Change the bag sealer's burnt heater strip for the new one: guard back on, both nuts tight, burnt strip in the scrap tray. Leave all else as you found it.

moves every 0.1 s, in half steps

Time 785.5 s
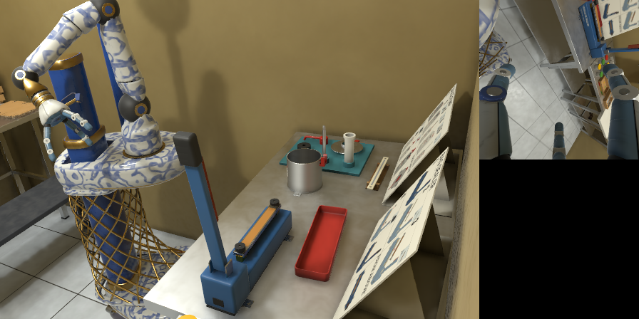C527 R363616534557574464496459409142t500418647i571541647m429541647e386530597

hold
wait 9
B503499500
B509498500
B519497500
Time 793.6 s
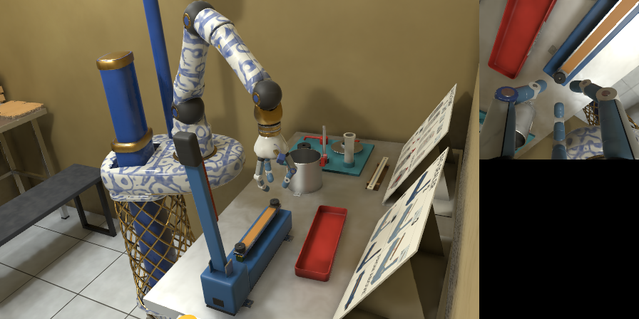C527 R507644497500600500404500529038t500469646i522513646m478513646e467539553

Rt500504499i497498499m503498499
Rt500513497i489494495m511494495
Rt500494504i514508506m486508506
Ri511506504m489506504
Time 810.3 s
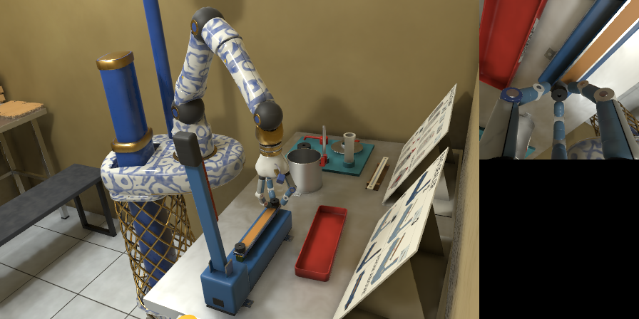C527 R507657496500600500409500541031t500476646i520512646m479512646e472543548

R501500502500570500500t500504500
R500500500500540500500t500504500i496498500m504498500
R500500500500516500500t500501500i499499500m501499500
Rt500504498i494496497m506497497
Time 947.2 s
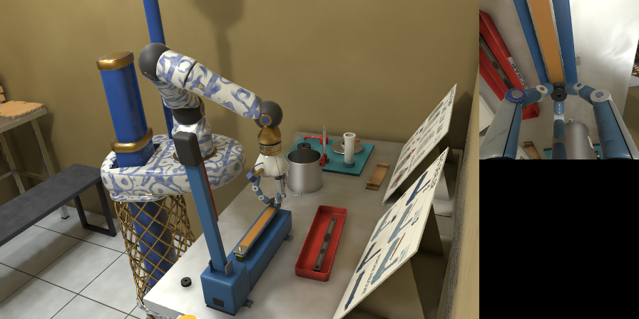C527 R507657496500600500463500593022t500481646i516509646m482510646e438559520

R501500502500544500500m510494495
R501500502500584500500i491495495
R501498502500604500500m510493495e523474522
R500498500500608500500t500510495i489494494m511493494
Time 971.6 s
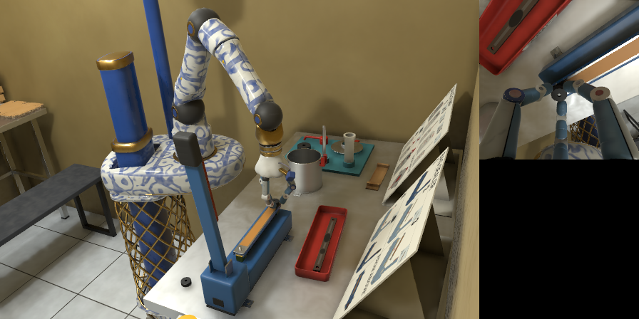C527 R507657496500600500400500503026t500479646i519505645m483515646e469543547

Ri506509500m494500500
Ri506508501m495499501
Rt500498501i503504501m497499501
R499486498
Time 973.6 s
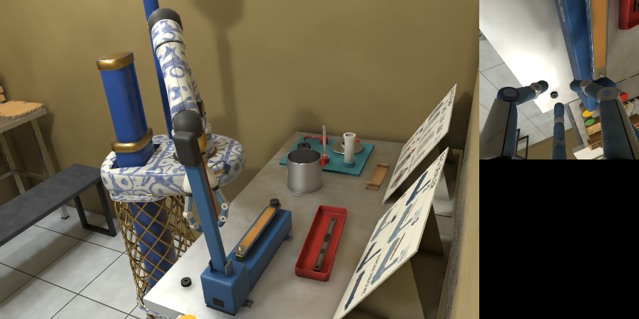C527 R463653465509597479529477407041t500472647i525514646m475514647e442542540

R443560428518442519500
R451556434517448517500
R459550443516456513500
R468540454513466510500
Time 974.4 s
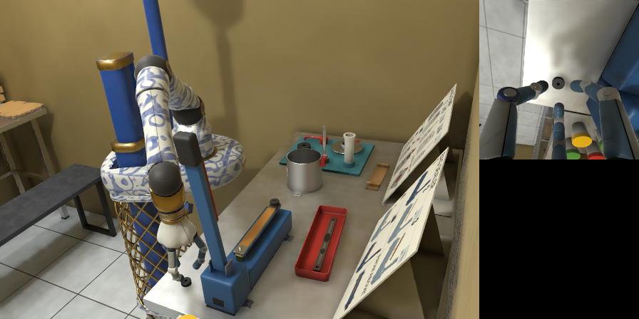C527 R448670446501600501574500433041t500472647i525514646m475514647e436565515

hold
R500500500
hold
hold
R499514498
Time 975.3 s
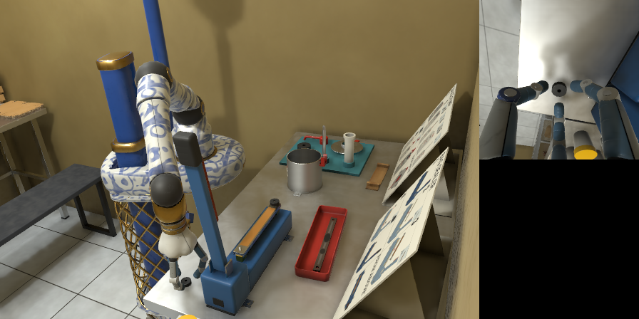C527 R448677446501600500574500433039t500473647i524514646m477514647e436568513

R500520500t500511500i490494500m510494500
Rt500503499i496498499m504498499
Rt500507497i491495496m510494496
Rt500504499i497498499m504498499
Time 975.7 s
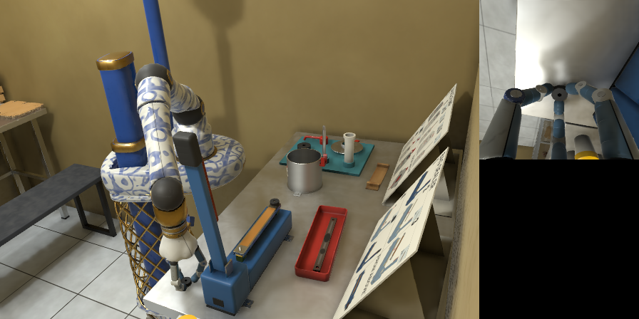C527 R448679446501600500574500433024t500480646i518510646m483510646e436570512

R500500500t500509498i491495497m510495496
Rt500512495i485492493m515492492
Rt500513494i483490491m517490491
R500496500
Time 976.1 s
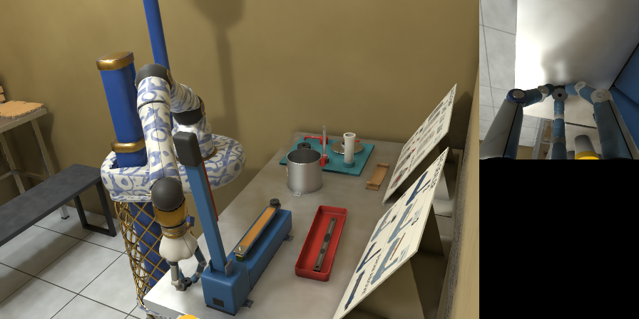C527 R448679446501600500574500433021t500483646i517510646m484509646e436570512

R501476502498498501500
R504454505496494501500m516491491
R513438510489476499500
R523430515479458499500
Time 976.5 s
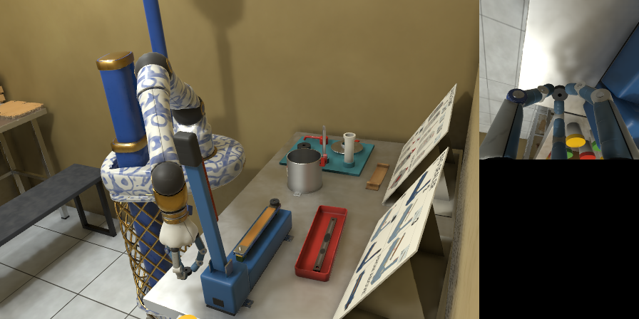C527 R449669447501600494581496442021t500483646i517510646m484509646e436563516

R528432521473446502500e485432561
R532436523471442503500
R532440520471442506500
R535440520470440511500
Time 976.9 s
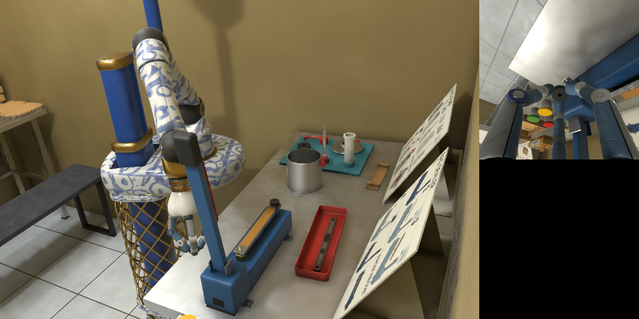C527 R456656451505596474598490482021t500483646i517510646m484509646e434550530

R539442519473430517500
R545446517478420523500
R549458509489414530500
R554470502498410533500
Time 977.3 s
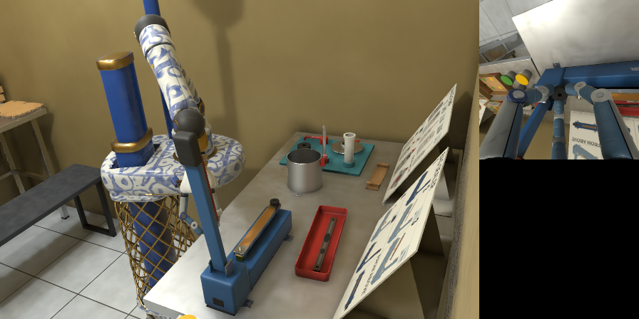C527 R466646454506593464591509540021t500483646i517510646m484509646e434543539

R550484495507412533500
R548494492513418531500
R545500489519424526500
R541506487521428522500
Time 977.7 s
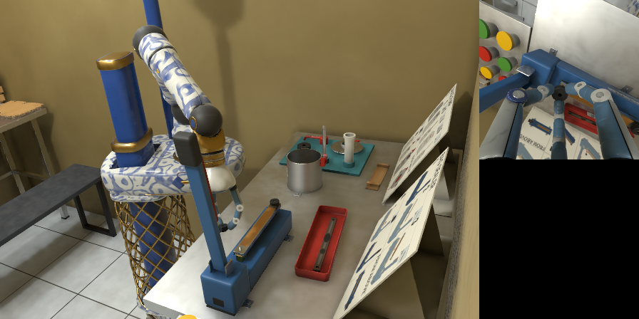C527 R475644452504597478550517585021t500483646i517510646m484509646e434549531

R538510487524430517500
R535512486524436514500m517492491e508566434
R531514487525442511500
R527514488522450508500
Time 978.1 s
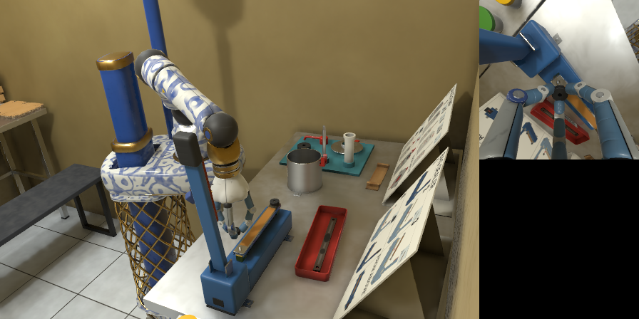C527 R482647450501600497506503600021t500483646i517510646m484510646e435562518

R518508493513470503500
hold
R500498500498498501500
R500500500
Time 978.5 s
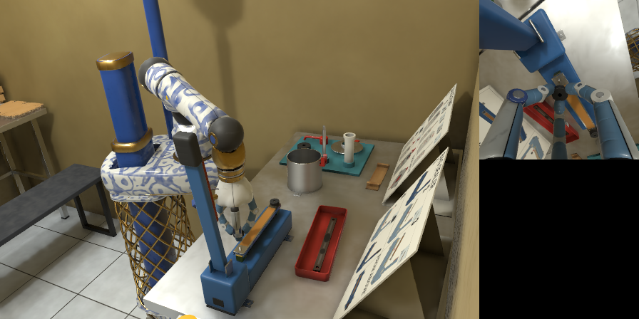C527 R484648449500600500497500600021t500483646i517510646m484510646e438566514

hold
hold
hold
hold
R499512498
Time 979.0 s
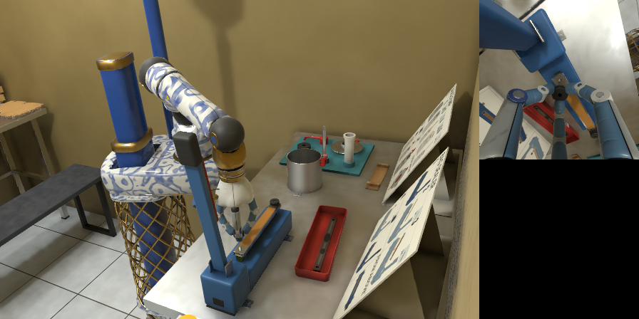C527 R484648449500600500497500600021t500483646i517510646m484510646e438566514

R500524497
R500526497
R499520498
R500512500
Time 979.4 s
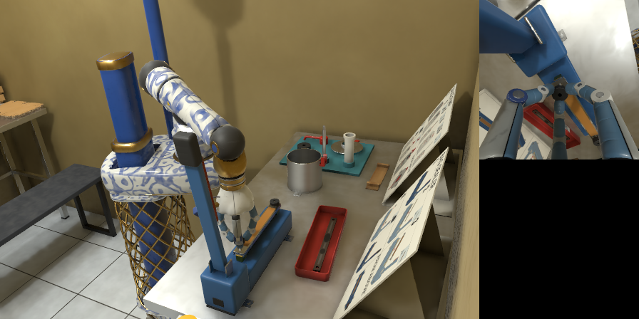C527 R484653449500600500497500600021t500483646i517510646m484510646e438568513

R500504500
hold
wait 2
Ri483492491
R500502500
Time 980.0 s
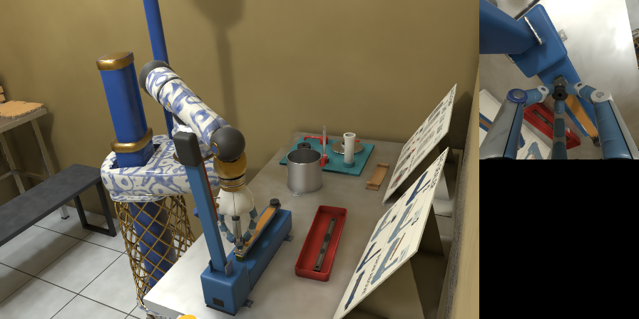C527 R484653449500600500497500600021t500483646i517510646m484510646e438568513

R500506500
R500508500
R500508500
R500508500
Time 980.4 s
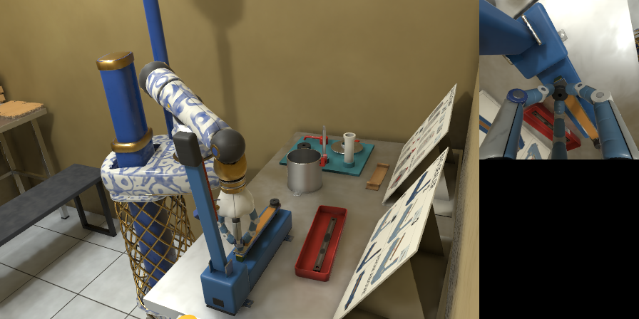C527 R484655449500600500497500600021t500483646i516510646m484510646e438569512

R500508500
R500508500
R498508501
R498508501
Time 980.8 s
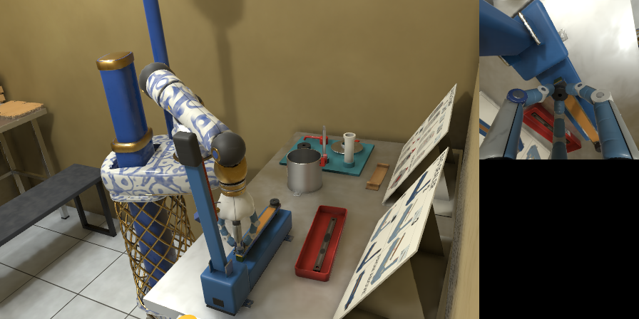C527 R484656449500600500497500600021t500483646i516511646m484510646e438569512

R500506500
R500504500i484490492m516492492
R500500500
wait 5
R500500500500546500500
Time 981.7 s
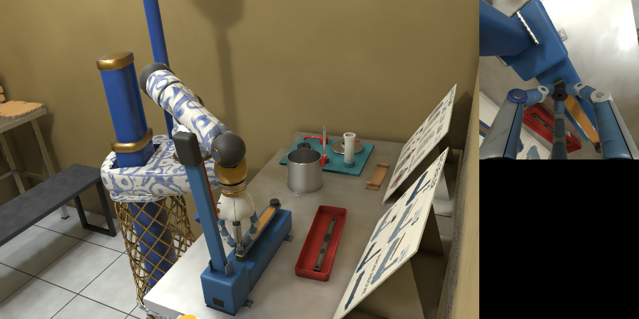C527 R484657449500600500497500600021t500483646i516510646m484509646e438569512

R500500500500592500500
R500500500499612498500
R500500500499614498500
R500500500502614499500i484492492m516492492
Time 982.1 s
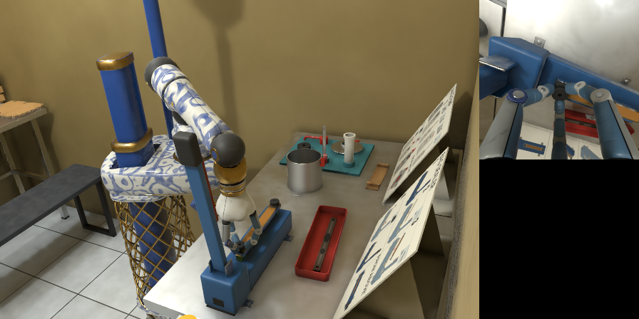C527 R484657449500600499556500583021t500483646i517510646m485510646e443566514

R500500500502614499500
R500500500500614500500e519490508
R501500502500614500500
R501500502499614498500t500511495i484493492m514492493
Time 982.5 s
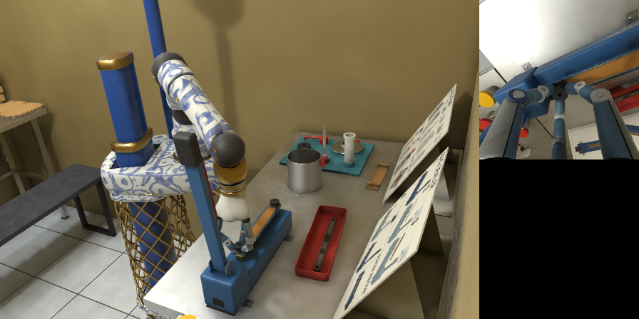C527 R483657449500600500600500504021t500483646i517510646m485510646e447564516

R503500500499614498500
R502500499502614499500
R502500499502614499500
R502500499500614500500
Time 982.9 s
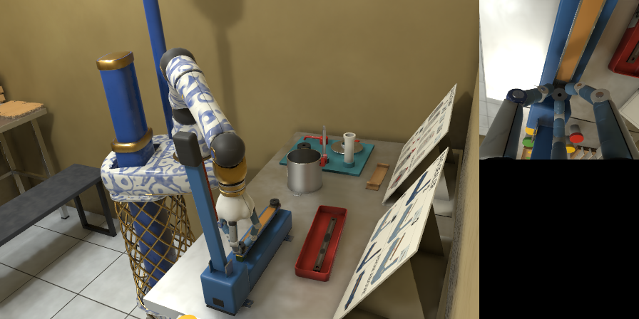C527 R483657449500600500570500429021t500482646i517510646m484509646e453562518

R502500499499614498500
R502500499499614498500e519498508
R502500499499614498500
R500500497500614500500
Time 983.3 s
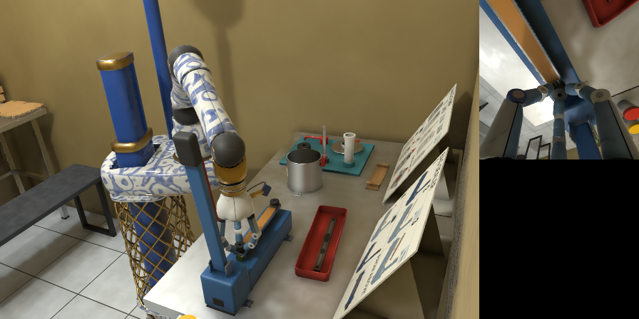C527 R483657449500600500495500400021t500482646i516510646m484509646e458561520

R500500497502614499500
R500500497499614498500
R499500498499614498500
R499500498500614500500i486493493m515494493
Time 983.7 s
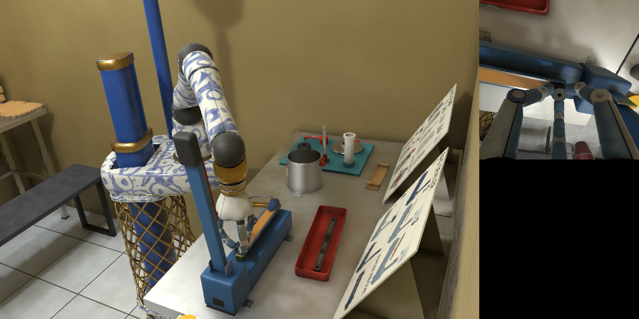C527 R483657449500600500423500436021t500482646i516510646m484509646e464561521

R499500498500614500500
R499500498500614500500
R499500498500612500500t500509496i489495495m511495495e519502505
R499500498500594500500t500503499i496498499m504498499
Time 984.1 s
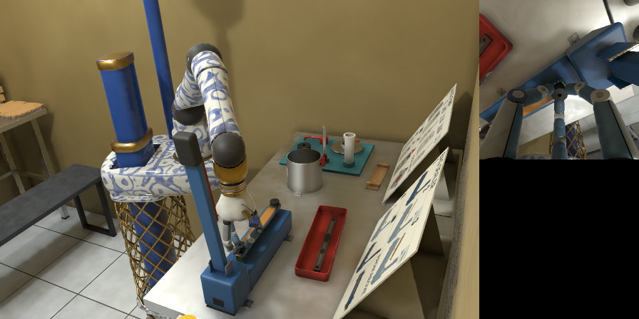C527 R483657449500600500400500503021t500482646i516510646m484510646e469562523

R497500500500564500500t500499500i500501500m499500500
R498500501500496500500t500499500i501501500
R497502500500428500500t500498500i501501500m499501500
R497500500498392501500t500498500i502501500m498502500
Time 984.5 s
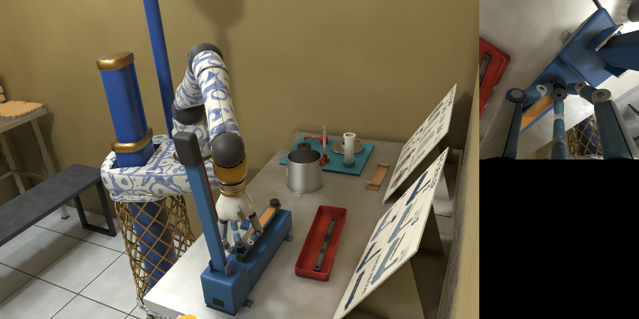C527 R483657449500600500401500516025t500480647i517511646m482510647e469562523

R500500500498386501500t500496500i504502500m496503500
R501498502498386501500t500496499i503501500
R500500500501386502500
R500500500501386502500t500499500i501500500
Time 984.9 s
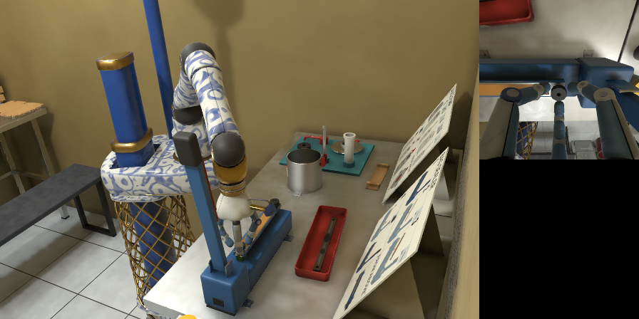C527 R483657449500600500422500438033t500475646i521512646m479513647e464561521

R500500500500386500500e468500490
R500498500500386500500
R500498500500386500500
R503500500500386500500
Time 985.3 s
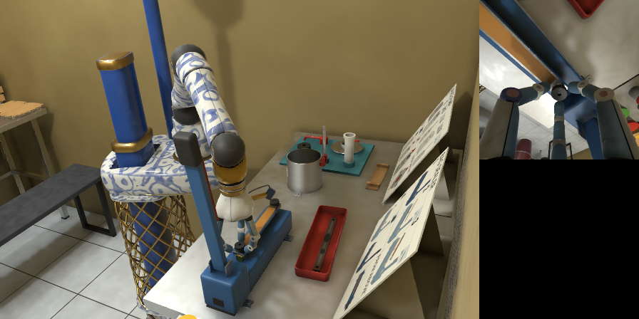C527 R483657449500600500494500400034t500475647i521512646m478513647e458561520

R501500502500386500500
R500500500500386503500
R500500500500388503500e471506490
R500500500500386500500
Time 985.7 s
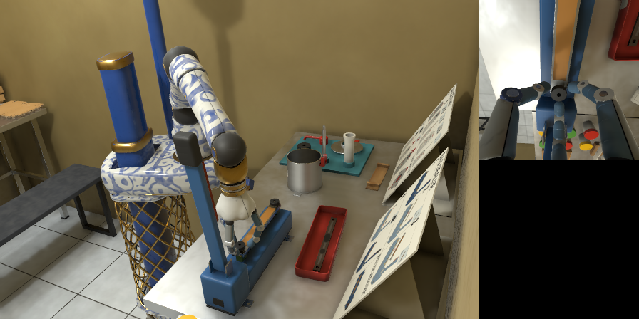C527 R484657449499600500569500428034t500475647i521512646m478513647e453562518

R500498500500386500500
R500500500501386502500
R500500500501386502500
R500500500500388500500
